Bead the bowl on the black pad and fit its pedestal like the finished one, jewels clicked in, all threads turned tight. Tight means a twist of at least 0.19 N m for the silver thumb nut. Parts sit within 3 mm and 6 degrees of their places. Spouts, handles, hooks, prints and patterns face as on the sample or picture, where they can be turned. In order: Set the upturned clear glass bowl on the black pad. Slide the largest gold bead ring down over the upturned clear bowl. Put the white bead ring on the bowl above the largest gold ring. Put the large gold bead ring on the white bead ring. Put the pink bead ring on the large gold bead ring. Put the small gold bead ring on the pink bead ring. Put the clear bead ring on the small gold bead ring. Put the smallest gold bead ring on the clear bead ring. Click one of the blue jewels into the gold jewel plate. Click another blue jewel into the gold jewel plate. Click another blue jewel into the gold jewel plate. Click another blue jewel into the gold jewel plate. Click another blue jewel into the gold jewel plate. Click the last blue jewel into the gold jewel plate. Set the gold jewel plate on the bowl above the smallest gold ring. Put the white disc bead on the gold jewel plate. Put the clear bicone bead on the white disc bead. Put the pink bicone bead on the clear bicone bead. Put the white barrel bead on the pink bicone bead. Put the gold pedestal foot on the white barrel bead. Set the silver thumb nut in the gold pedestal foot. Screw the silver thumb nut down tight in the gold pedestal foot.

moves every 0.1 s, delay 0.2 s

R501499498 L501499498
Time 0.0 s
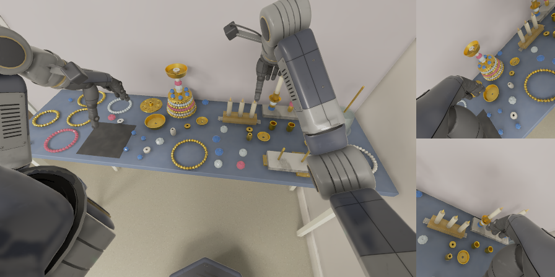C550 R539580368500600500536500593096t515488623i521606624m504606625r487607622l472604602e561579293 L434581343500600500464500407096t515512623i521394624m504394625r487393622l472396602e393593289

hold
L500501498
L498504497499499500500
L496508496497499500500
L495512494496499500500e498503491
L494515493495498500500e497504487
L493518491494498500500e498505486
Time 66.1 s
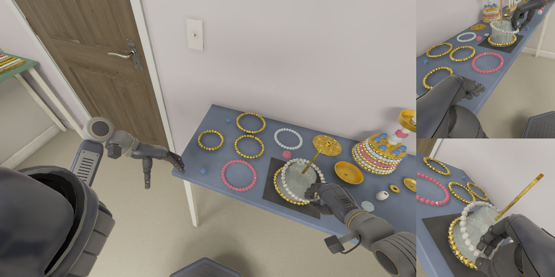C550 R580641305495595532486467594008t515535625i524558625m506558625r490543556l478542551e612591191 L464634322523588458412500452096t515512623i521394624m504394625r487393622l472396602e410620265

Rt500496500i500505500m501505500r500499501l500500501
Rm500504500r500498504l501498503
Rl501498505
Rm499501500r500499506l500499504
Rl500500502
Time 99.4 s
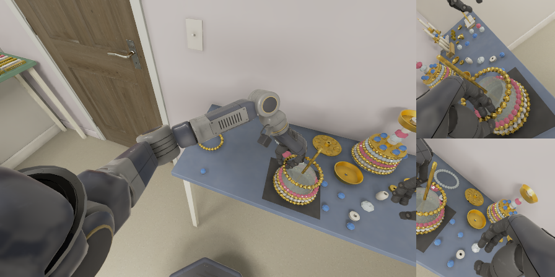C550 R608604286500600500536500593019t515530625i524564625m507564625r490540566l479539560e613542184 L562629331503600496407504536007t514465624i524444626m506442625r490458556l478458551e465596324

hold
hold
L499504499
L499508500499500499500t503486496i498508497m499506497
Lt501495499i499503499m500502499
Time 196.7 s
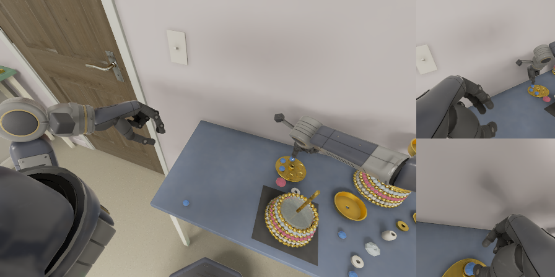C550 R587646355500600500579500561018t514524625i515570625m506544574r490540566l479539559e604568274 L465586325557582496450530419019t515470624i524436625m506436625r490460566l479460559e414622274

R500502500
R500504500
R501506499
R501507498
R500509498
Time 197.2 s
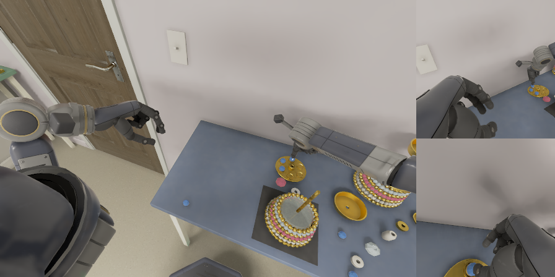C550 R587647355500600500579500561017t514525625i515570625m506544574r490540566l479539560e604569274 L465586325557582496450530419019t515470624i524436625m506436625r490460566l479460559e414622274

R500512498t501500500
R501515498
R502517498
R502519498t502501500
R501519497500500499500
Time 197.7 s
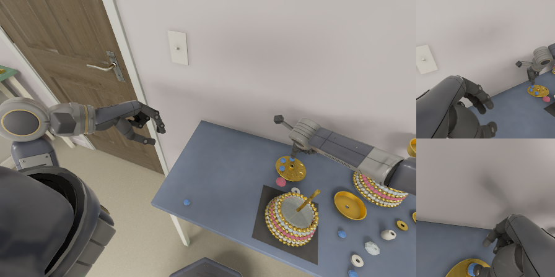C549 R587648356499600500579501561018t514523624i515570625m506544574r490540566l479539560e604570276 L465586326557582496450531419019t515470624i524436625m506436625r490460566l479460559e415622275

R501518497t503501500
R502511498t504501501
R502504498e499497502
R502498498
R499495497
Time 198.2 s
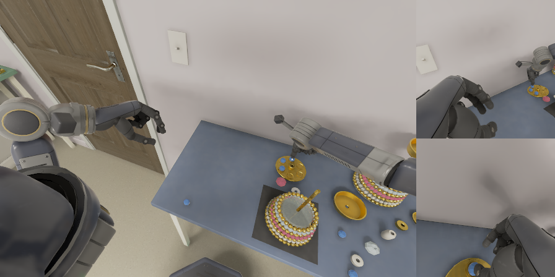C550 R587648356498600499579502561018t514524624i515570625m506544574r490540566l479539560e604570275 L465586326557582496450531419019t515470624i524436625m506436625r490460566l479460559e415622275

R492495492
R486496487t499500500
R489498490
hold
hold
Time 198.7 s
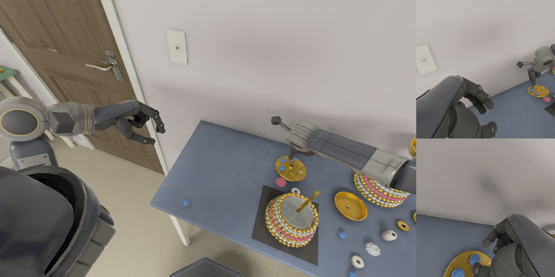C550 R583646352500600500579500561017t516525624i515570625m506544574r490540566l479539560e604568274 L465586325557582496450530419019t515470624i524436625m506436625r490460566l479460559e414621274

hold
Rt499500500
hold
R500501499
R500506499
R500510499
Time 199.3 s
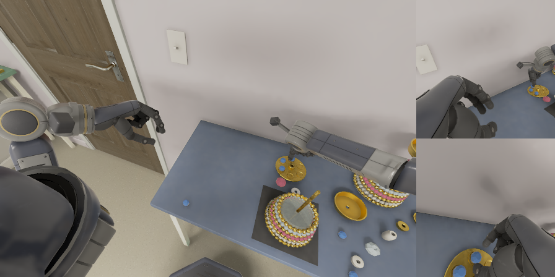C550 R583646352500600500579500561017t515525624i515570625m506544574r490540566l479539560e604568274 L465586325557582496450530419019t515470624i524436625m506436625r490460566l479460559e414622274

R501510499
R501507498
R500503498
hold
hold
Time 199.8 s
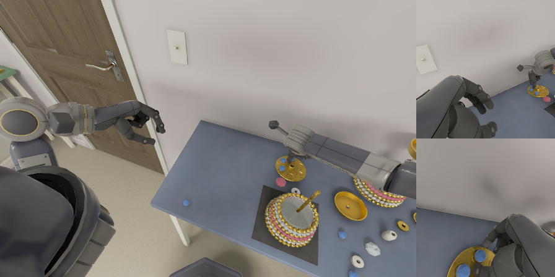C550 R583651352500600500579500561017t515525624i515570625m506544574r490540566l479539560e603571274 L465586325557582496450530419019t515470624i524436625m506436625r490460566l479460559e414622274

Rt500505500i500495500
hold
Rt500505500i500495500
Rt500504500i500495500
Rt500504500i500495500
Rt500504500i501495500
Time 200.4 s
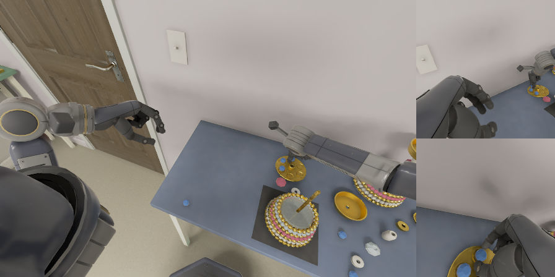C550 R583651352500600500579500561010t515529624i515565625m506544574r490540566l479539560e603571274 L465586325557582496450530419019t515470624i524436625m506436625r490460566l479460559e414622274

Rt500503499i500496499
Rt501508497i502491497m500500498r500500498l500501498
Rt501514495i502486495m500500497r500500497l501500497
Rt501516495i502485495m500500497l501500497
R500498499m500500497r500500497l501501497
R500495499m500500497r500500497l501500497
R500494499m500500497r500500497l500500498e500494501
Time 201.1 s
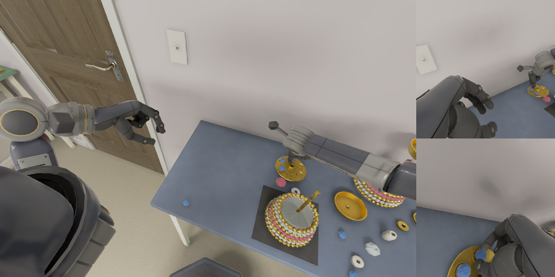C550 R583651351500600500579500561006t515532624i515561625m506544572r490540564l479539557e603571274 L465586325557582496450530419019t515470624i524436625m506436625r490460566l479460559e414622274

Rt502516495m500500497r500500497l500500498
hold
R500499499m500500497r500501497l500501498
hold
hold
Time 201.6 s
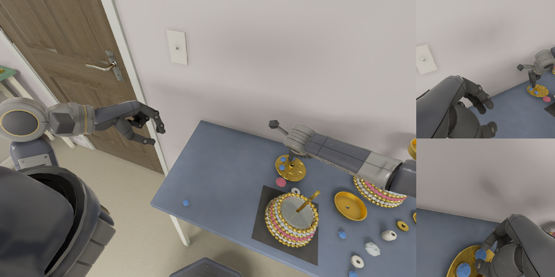C550 R582650352500600500579500561005t515532624i515561625m506544567r490540560l479540553e604570274 L465586325557582496450530419019t515470624i524436625m506436625r490460566l479460559e414622274

R501501499m500500497r499501498l500501499
R501504499t501512497i502489497m500500498r500501499
Rt500504499i500496499m500501500r500500501
Rt500499500i500501500m500500502l500499501
Rt500498500i500502500r500499501
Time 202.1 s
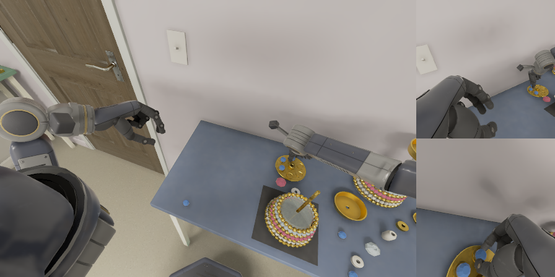C550 R583651352500600500579500561006t515532624i515561625m507545564r490542557l478541551e603570274 L465586325557582496450530419019t515470624i524436625m506436625r490460566l479460559e414622274

Rt500497500i500503500
Rt500496500i500504500
Rt500495500i500505500m500499503r500500502l500500503
R500500499t500496500m500499504r500498503
Rr500500506
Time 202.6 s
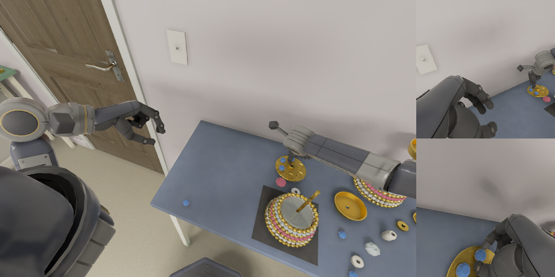C550 R583651352500600500579500561012t515528624i515566626m507544566r490541558l478540552e603570274 L465586325557582496450530419019t515470624i524436625m506436625r490460566l479460559e414622274

Rm500500502r500500504l500500502
R500497499m500500502r500501503
R500487499m500500502r500500502l500500502
R498477498500499500500m500500502
R488478493500495500500m500500502r500500502l500500502
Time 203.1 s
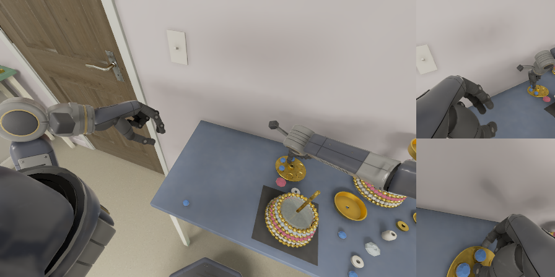C550 R583650352500600500579500561016t515525624i515569626m507543570r491540564l478540556e603570274 L465586325557582496450530419019t515470624i524436625m506436625r490460566l479460559e414622274

R476484489500491500500m500500502l501499502e502488500
R466492484500487500500m499500502l501499502e500491501
R458498481500483500500e498498502
R454501480500482500500m500500501e496500504
R454501479500482500500e494500506
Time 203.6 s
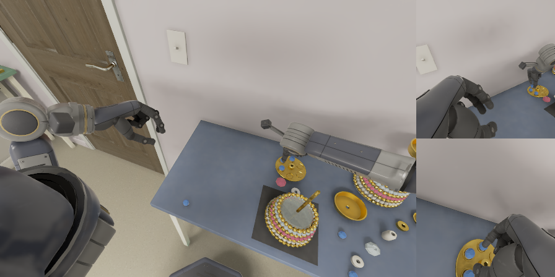C550 R570642346500600500568500574016t515525624i515569626m506543573r491540566l479539559e605565274 L465586325557582496450530419019t515470624i524436625m506436625r490460566l479460559e414622274

R455501479500482500500e493499507
R454501480500482501500e490500509
R454500480500482501500
R455501480500482500500
R455501479499482500500e485502512
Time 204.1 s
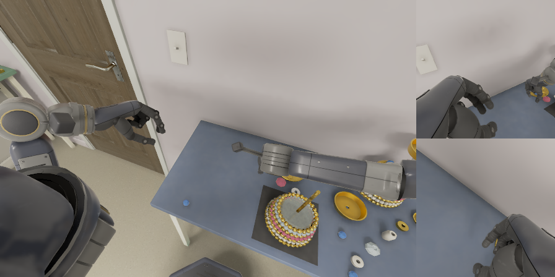C550 R544642336500600500538500592016t515525624i515569626m507543574r491540566l479539559e602564277 L465586326557582496450530419019t515470624i524436625m506436625r490460566l479460559e414622274

R455500480500482500500e482502513
R455500480500482500500e481503513
R455501479500482501500e479502513
R455501480500482501500e477502513
R455500480500482500500e475503513
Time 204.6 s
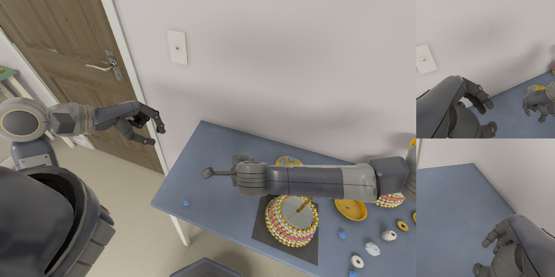C550 R519643325500600500504500600016t515525624i515569626m507543574r491540566l479539559e592566284 L465586326557582496450530419019t515470624i524436625m506436625r490460566l479460559e414622274

R455500480500482500500e474504512
R455501480500483501500e473504511
R456501480500483501500e471503510
R459500481500483500500e471500509
R467499484500486500500
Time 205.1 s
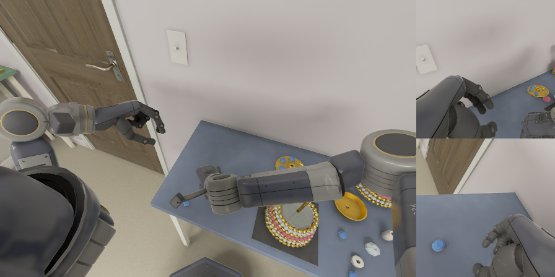C550 R493644315500600500470500595016t515525624i515569626m507543574r491540566l479539559e578567291 L465586326557582496450530419019t515470624i524436625m506436625r490460566l479460559e414622274

R477499489500491501500
R488500493500495501500
hold
hold
hold
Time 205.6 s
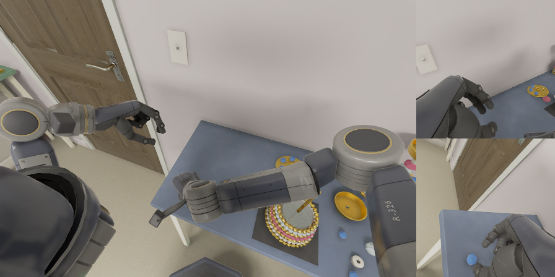C550 R480644309500600500452500588016t515525624i515569626m507543574r491540566l479539559e567568294 L465586326557582496450530419019t515470624i524436625m506436625r490460566l479460559e414622274

hold
hold
R501508498
R501517497
R501519498e496511499
R501517499e496509499
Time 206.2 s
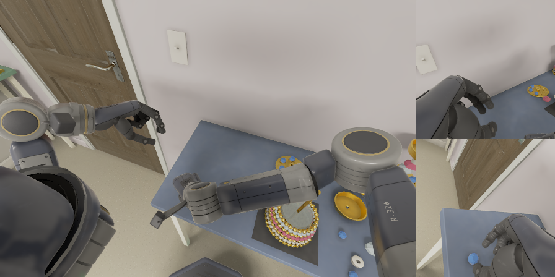C550 R480646308500600500452500588016t515525624i515569626m507543574r491540566l479539559e567569294 L465586326557582496450530419019t515470624i524436625m506436625r490460566l479460559e414622274

R500510499e498506499
hold
hold
Rt500504500i500495500
Rt500505500i500494500
Rt500505500i500494500
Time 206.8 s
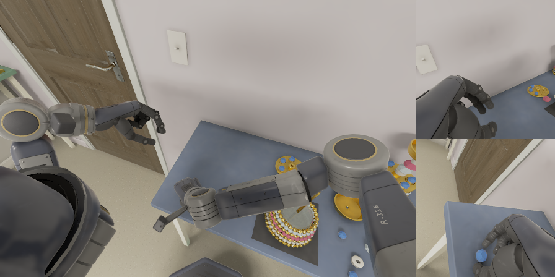C550 R480653308500600500452500588016t515525624i515569626m507543574r491540566l479539559e566573294 L465586326557582496450530419019t515470624i524436625m506436625r490460566l479460559e414622274

Rt500504500i500493500
Rt500504500i500494500
Rt500499500i500498499
Rt500507498i501493497r500500499l500500499
Rt501514496i502487495m500500497r500500497l500500497
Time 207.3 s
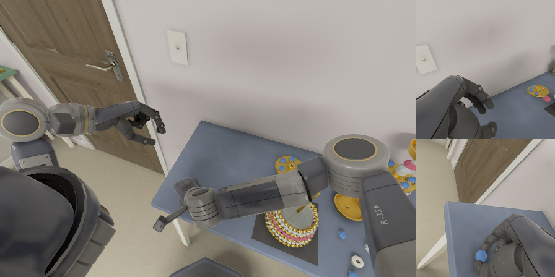C550 R480653308500600500452500588007t515530625i515562626m507543574r491540566l479539559e566573294 L465586326557582496450530419019t515470624i524436625m506436625r490460566l479460559e414622274

R501499499t502519494i503484494l501500497
R501494499m500500497r500500497
R500488498i503484494m500500497r499500497l501501498
R500483498t502516495m500500497l500500498
R501480499i502483494m500500497r500500497l500500498e502486502
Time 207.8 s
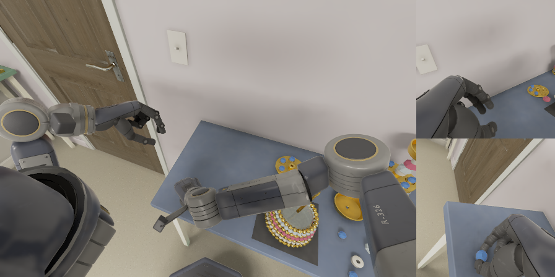C550 R480652308500600500452500588005t515531624i516560625m507543571r491540563l479539557e566573294 L465586326557582496450530419019t515470624i524436625m506436625r490460566l479460559e414622274

R501480499m500500497r500500497l500500498e501484502
R500483499e501489501
R500490499m500500497r500501497l500501498
hold
hold
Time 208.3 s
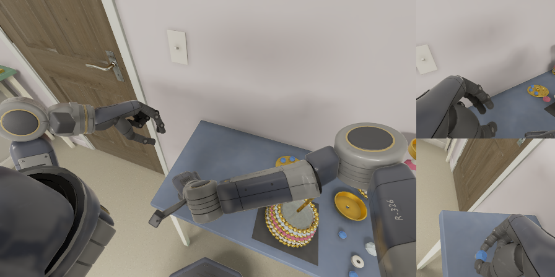C550 R480642308500600500452500588005t515531624i516560625m507544567r490540559l479540553e567566295 L465586326557582496450531419019t515470624i524436625m506436625r490460566l479460559e414622274

Ri503484494m500501498r500501499l500501499
hold
R501500499
Rr499501499l500501499
R501500499
